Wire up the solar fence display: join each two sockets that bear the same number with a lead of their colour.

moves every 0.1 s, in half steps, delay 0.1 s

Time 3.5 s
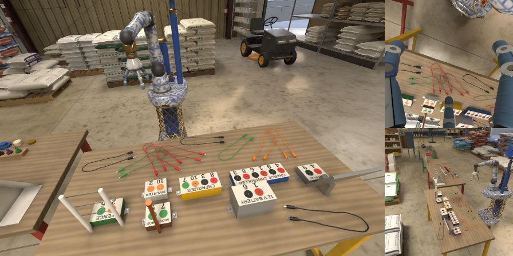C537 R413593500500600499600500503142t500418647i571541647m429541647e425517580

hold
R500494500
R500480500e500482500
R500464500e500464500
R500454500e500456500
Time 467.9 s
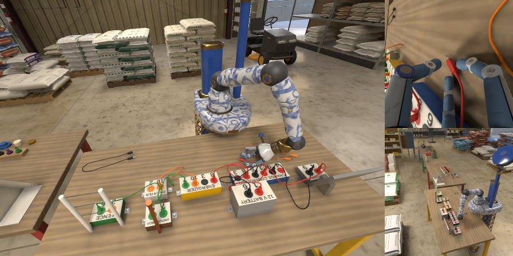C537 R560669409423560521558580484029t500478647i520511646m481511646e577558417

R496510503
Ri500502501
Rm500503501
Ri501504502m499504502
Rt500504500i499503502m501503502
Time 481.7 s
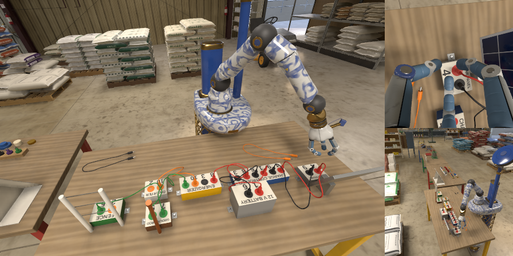C537 R644641392543589484449510415028t500478647i519511646m481511646e567529433

R588502514530566460500
R586500514532566460500
R581500513534560460500
R575500512532552462500
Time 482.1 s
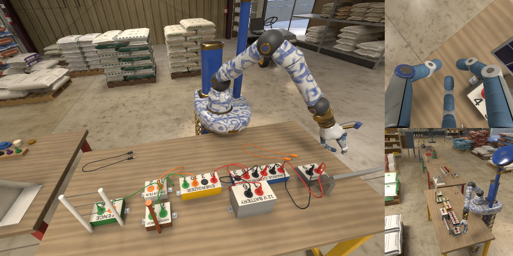C537 R663641395558579478423544454028t500478647i519511646m481511646e574534433

R556500509526538471500
R538500506517524481500
R519500503508514488500
hold
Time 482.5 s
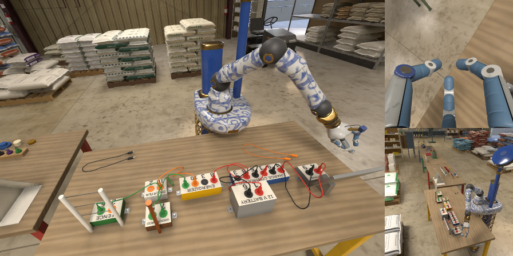C537 R674642396566571475425563482028t500478647i519511646m481511646e576540428

R500500502
hold
hold
B499497500
B498491500
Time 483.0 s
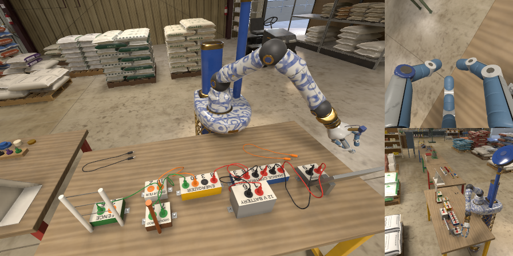C537 R674642396566571475425564483028t500478647i519511646m481511646e575541427

B497483500
B496475500
B494469500
B492462500
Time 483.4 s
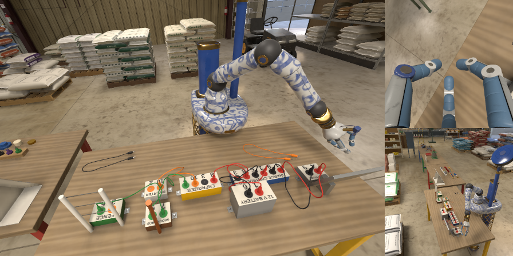C537 R668642396566571475425564483028t500478647i519511646m481511646e569541427

B491456500
B491452500
B490448500
B489445500
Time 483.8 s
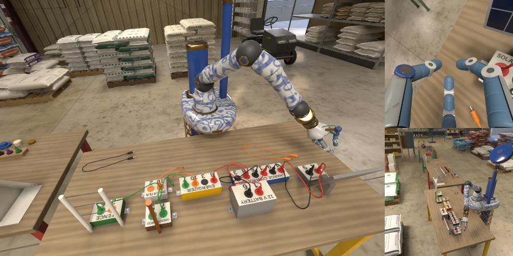C537 R649642397566571475425564483028t500478647i519511646m481511646e550541428

B489443500
B489442500
B489442500
R500498500 B489443500
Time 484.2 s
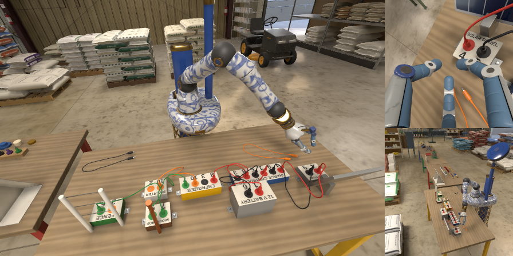C537 R624642398566571475425564483028t500478647i519511646m481511646e525541429

B489445500
B490449500
B491454500
B492458500
